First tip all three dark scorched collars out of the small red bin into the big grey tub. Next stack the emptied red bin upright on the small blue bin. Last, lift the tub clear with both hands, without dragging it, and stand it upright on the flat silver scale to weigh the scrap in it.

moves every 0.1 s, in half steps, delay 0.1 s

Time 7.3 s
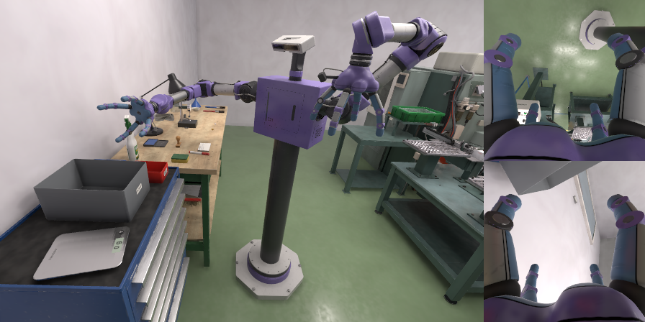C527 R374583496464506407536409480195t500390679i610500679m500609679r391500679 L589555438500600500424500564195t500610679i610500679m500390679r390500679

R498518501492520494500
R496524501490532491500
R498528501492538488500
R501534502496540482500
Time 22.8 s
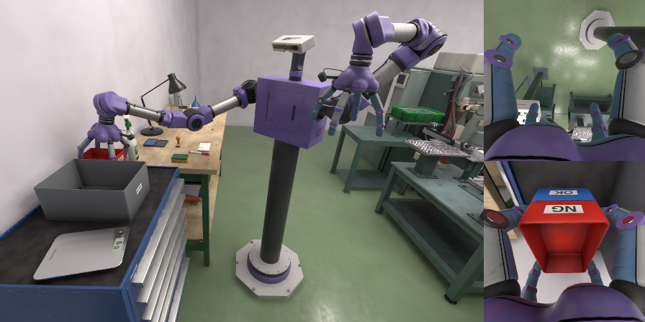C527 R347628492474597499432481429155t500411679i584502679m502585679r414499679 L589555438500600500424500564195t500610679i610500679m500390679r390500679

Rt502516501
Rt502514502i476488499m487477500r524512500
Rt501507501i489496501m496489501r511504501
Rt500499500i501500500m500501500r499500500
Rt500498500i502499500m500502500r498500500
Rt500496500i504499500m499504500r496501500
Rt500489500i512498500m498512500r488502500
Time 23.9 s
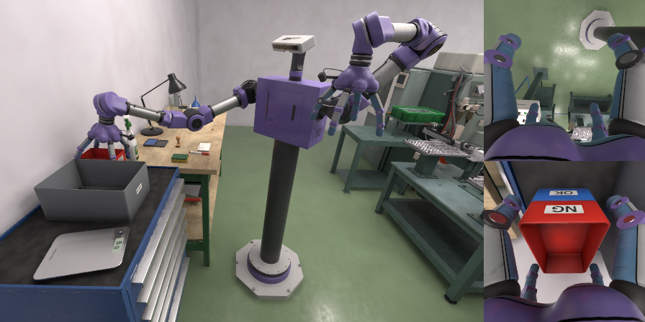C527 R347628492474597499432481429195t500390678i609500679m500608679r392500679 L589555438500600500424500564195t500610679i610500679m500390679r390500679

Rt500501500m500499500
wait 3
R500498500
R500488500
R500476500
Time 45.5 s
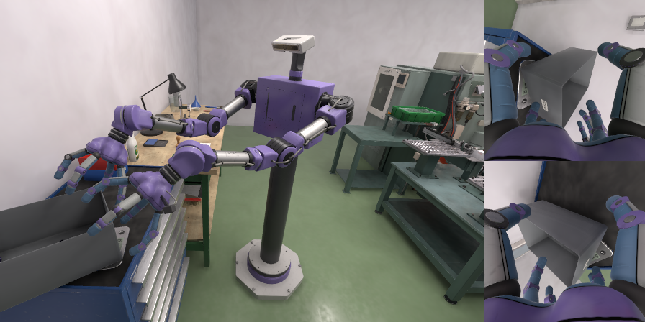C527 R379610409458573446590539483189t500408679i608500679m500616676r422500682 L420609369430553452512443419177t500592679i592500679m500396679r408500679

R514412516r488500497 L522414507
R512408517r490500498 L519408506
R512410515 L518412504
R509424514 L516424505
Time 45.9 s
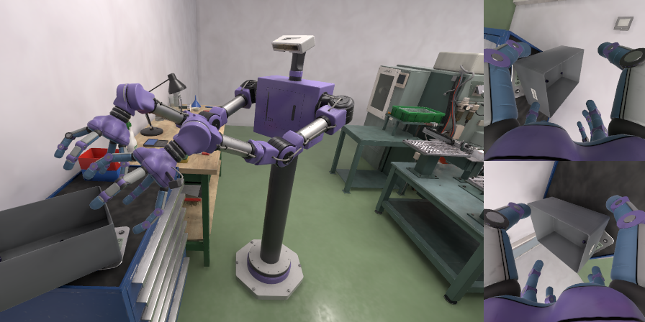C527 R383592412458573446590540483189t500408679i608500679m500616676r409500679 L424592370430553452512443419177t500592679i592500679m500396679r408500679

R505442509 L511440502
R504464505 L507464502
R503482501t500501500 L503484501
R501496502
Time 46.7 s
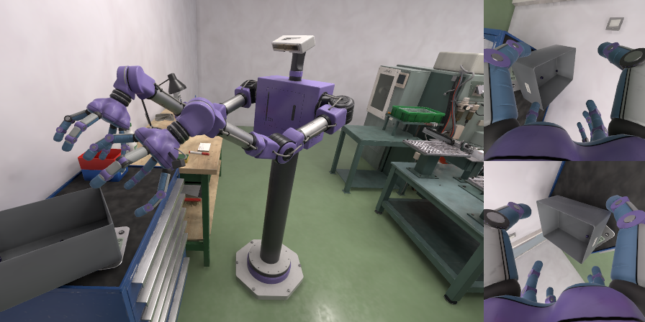C527 R384581414458573446590539483188t500409679i608500679m500616676r408500679 L427581371430553452512443419177t500592679i592500679m500396679r408500679

hold
hold
hold
hold
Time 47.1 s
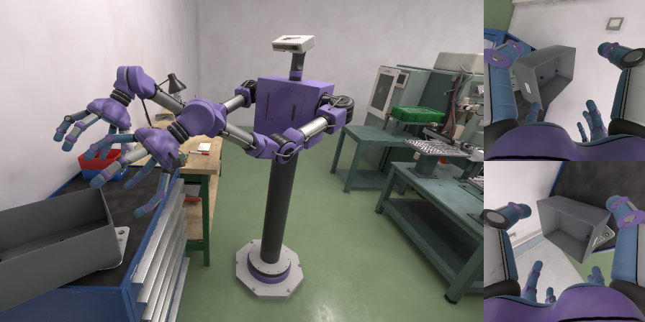C527 R384581414458573446590539483188t500409679i608500679m500616676r408500679 L427581371430553452512443419177t500592679i592500679m500396679r408500679

hold
hold
hold
hold
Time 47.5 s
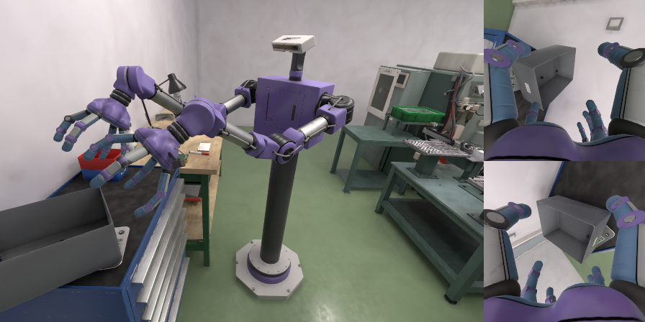C527 R384581414458573446590539483188t500409679i608500679m500616676r408500679 L427581371430553452512443419177t500592679i592500679m500396679r408500679

done
